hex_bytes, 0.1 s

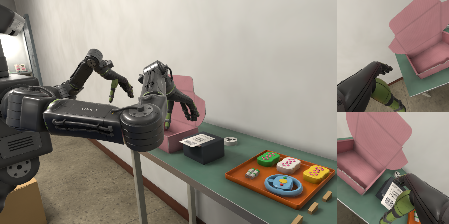R 19 282 896, 0 100 0, 74 0 67, 96, tips 15 -12 123, 21 106 124, 4 106 125, -13 107 122, -28 104 102. L -242 230 1174, 0 100 0, -74 0 -67, 96, tips 15 12 123, 21 -106 124, 4 -106 125, -13 -107 122, -28 -104 102. Base. Camera 435, -2 26 97, 100 8 0

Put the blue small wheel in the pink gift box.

80A7F87F98008008000008008008008008008008008008008008008008008008007F68087FD8008008000008008008008008008008008008008008008008008008008157ED7F8
